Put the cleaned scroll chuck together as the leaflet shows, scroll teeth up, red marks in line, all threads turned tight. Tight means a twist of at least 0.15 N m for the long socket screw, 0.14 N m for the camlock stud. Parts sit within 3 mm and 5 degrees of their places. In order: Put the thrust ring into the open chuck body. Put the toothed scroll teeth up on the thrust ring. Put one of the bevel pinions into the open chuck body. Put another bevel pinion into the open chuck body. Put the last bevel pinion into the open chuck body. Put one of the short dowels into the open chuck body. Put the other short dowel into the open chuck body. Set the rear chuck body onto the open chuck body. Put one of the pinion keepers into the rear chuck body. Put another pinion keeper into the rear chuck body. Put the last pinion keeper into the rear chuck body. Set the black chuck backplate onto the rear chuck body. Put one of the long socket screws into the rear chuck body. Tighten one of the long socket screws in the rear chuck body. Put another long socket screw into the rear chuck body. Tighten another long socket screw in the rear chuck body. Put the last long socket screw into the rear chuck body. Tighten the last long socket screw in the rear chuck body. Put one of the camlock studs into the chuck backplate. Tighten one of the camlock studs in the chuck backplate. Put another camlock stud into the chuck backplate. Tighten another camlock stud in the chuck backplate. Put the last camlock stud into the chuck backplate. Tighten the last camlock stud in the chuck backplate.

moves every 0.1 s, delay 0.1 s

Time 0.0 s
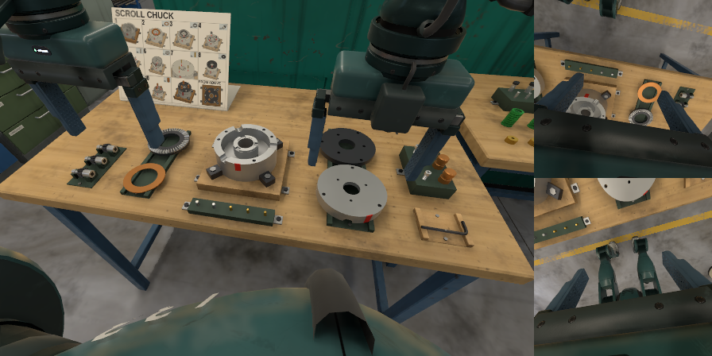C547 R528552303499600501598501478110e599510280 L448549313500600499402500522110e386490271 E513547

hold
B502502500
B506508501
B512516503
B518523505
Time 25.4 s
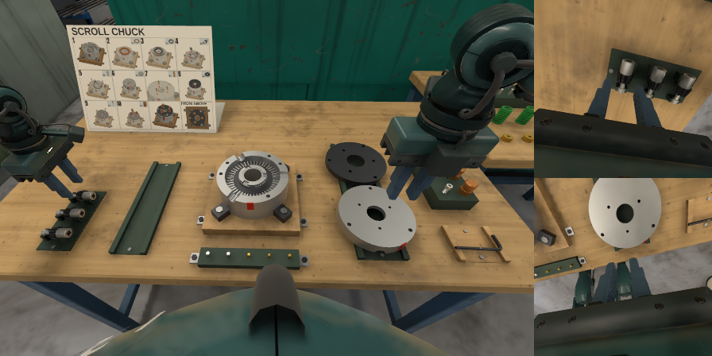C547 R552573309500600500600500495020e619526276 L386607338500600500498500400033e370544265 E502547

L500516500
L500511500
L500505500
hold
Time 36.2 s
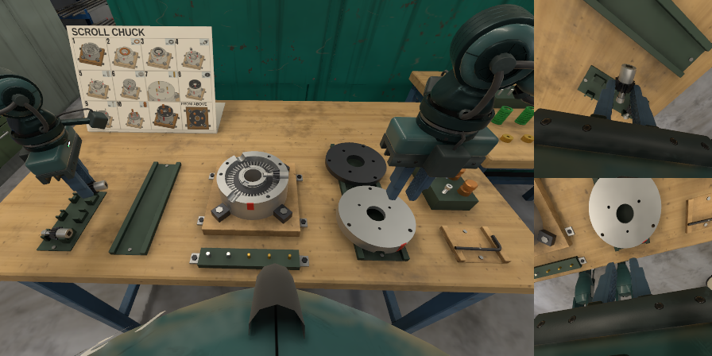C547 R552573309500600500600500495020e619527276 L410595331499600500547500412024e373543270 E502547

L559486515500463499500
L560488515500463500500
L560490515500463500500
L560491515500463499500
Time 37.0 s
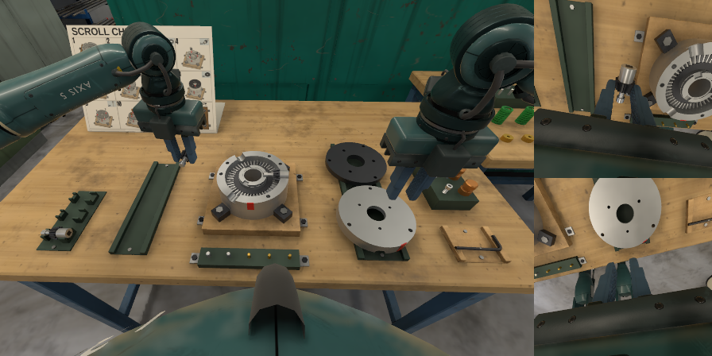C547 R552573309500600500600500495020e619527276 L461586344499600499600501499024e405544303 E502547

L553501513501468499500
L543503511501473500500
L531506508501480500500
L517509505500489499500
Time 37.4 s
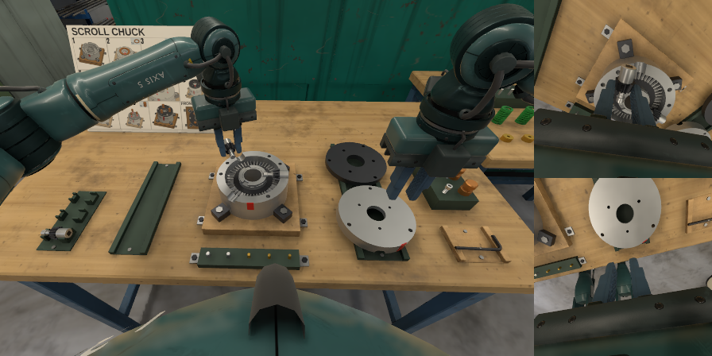C547 R552573309500600500600500495020e619527276 L482587350499600499591501542024e422545310 E502547

L508511502500495499500
L502510501
L500507500
hold
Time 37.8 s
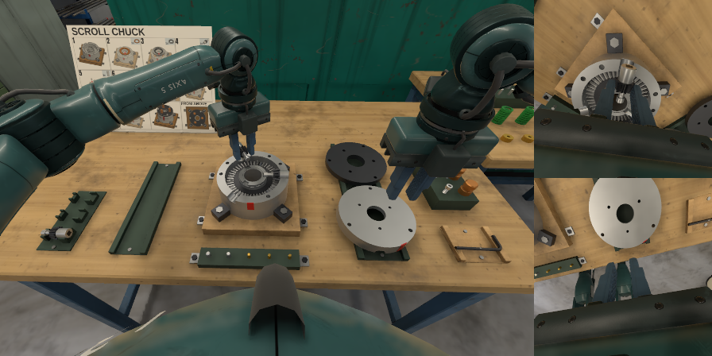C547 R552573309500600500600500495020e619527276 L485592351500600500588500548024e424547310 E502547

hold
hold
L500503500
L500507500
L499509500
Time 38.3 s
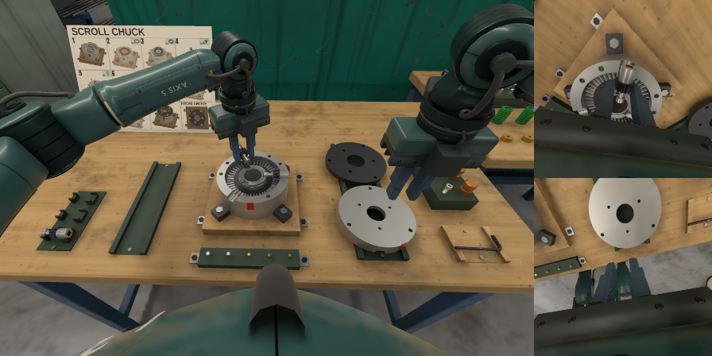C547 R552573309500600500600500495020e619527276 L485593351500600500588500548024e423547310 E502547

L499509500
L500507500
L500505500
L500503500
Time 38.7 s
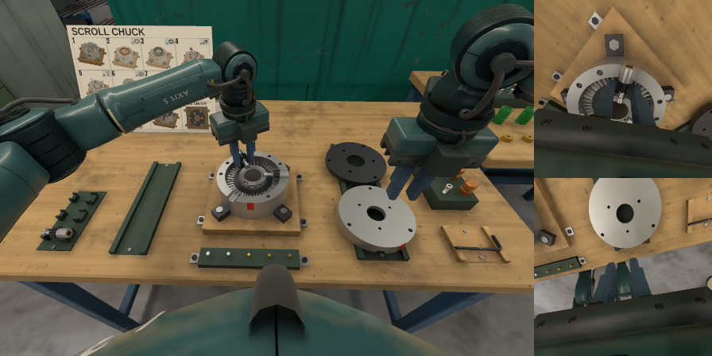C547 R552573309500600500600500495020e619527276 L485596351500600500588500548024e423549309 E502547

hold
hold
L500500500500500500510
L500500500500500500505
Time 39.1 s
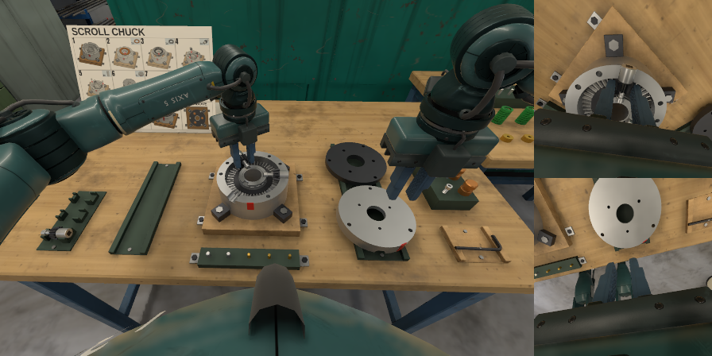C547 R552573309500600500600500495020e619527276 L485597351500600500588500548030e423549309 E502547

hold
hold
L500496499
L500490499
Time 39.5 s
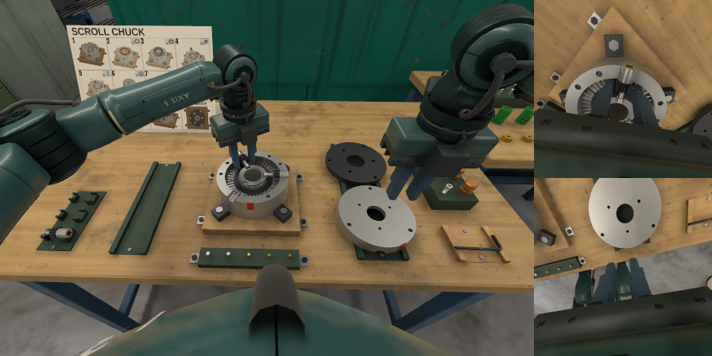C547 R552573309500600500600500495020e619527276 L485596350500600500588500548029e423549309 E502547

L497484499500499500500
L493480497500498500500
L481481493500494500500
L466486487500490500500
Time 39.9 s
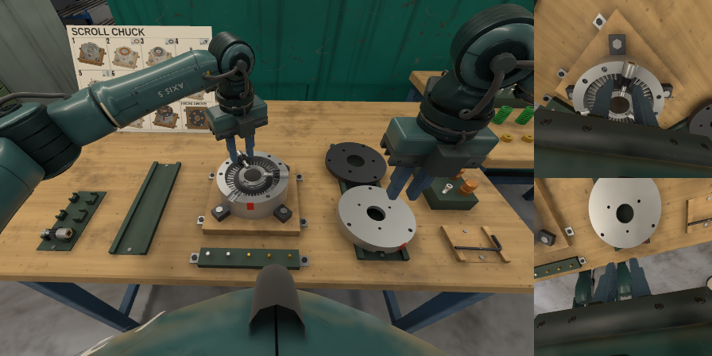C547 R552573309500600500600500495020e619527276 L481589349500600500586500552029e419546309 E502547

L451491482500486500500e453496482
L444496479500483500500
L441500478499482500500
L440503477499482500500
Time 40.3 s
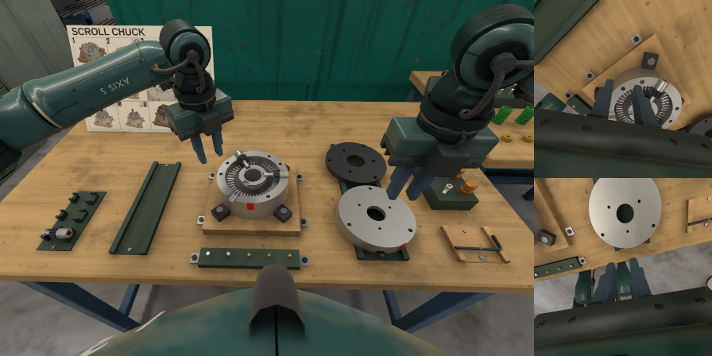C547 R552573309500600500600500495020e619527276 L462586342500600501574500568029e398545299 E502547

L439504477499482500500
L440506477499481500500
L440507477500481500500
L441508477500482500500
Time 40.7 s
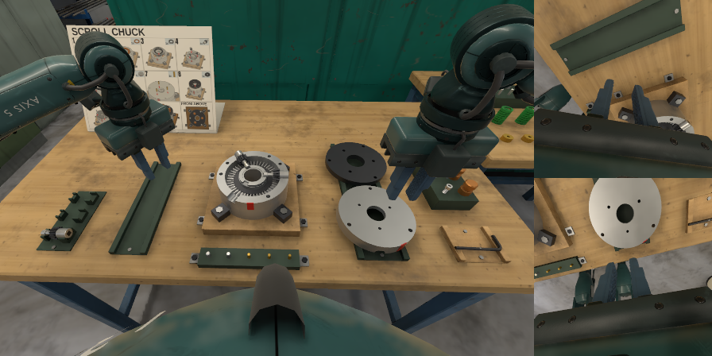C547 R552573309500600500600500495020e619527276 L437588332500600500553500585029e379545280 E502547

L440509478499483500500
L440510478499482500500
L441512478500482500500
L442513478500482500500
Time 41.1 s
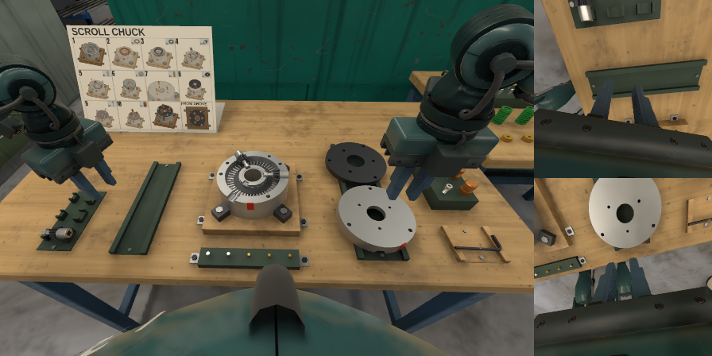C547 R552573309500600500600500495020e619527276 L411592322501600500528500596029e368542258 E502547

L446514479499484500500
L452515482499486501500
L464515487500490501500
L479514492500494500500
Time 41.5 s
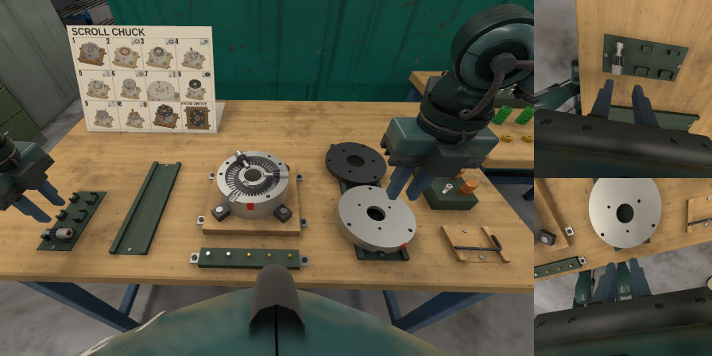C547 R552573309500600500600500495020e619527276 L390598314500600500506500600029e364537243 E502547

L491512496500497500500
L497510499
L499507500
hold
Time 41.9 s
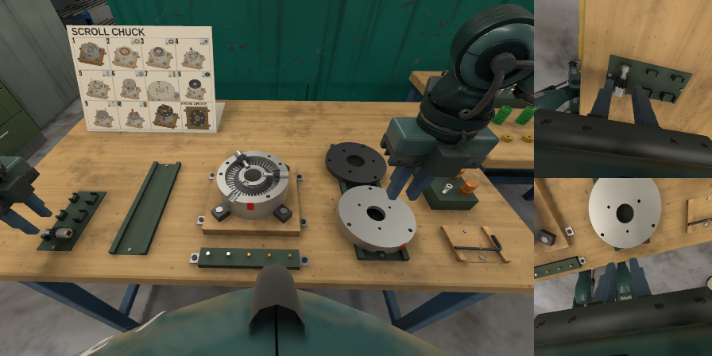C547 R552573309500600500600500495020e619527276 L385603312500600500502500600029e364536241 E502547

hold
hold
L501505500500500500504
L501510501
L500516500
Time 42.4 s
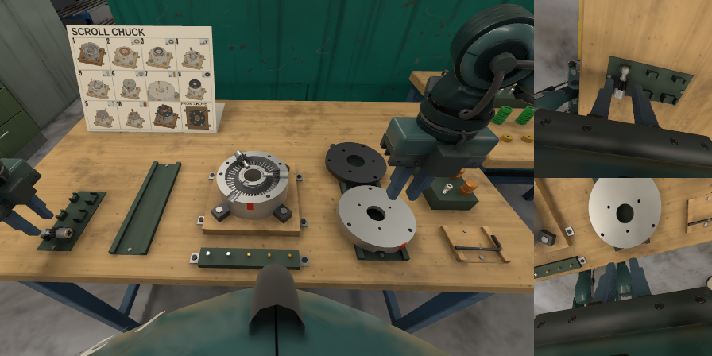C547 R552573309500600500600500495020e619527276 L386605312500600500502500600033e364537242 E502547

L500518500
L500516500
L500511500
L500505500
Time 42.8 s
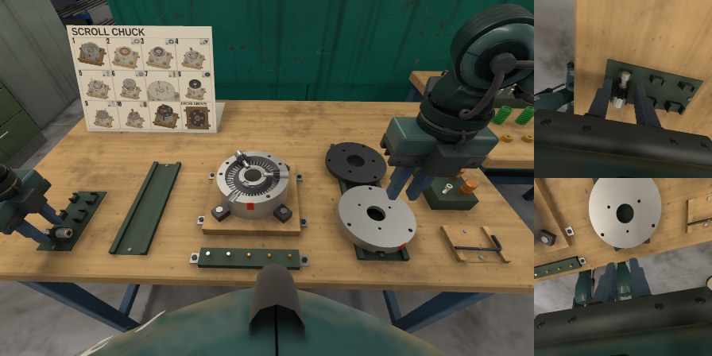C547 R552573309500600500600500495020e619527276 L386611312500600499503501600033e364538243 E502547

hold
hold
L500500500501500500467
hold
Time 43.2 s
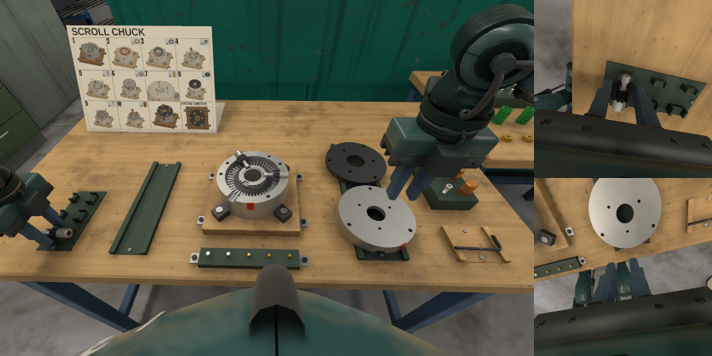C547 R552573309500600500600500495020e619527276 L386612312500600500502500600033e364538243 E502547

L500500500500500500500
hold
hold
hold
L500497500
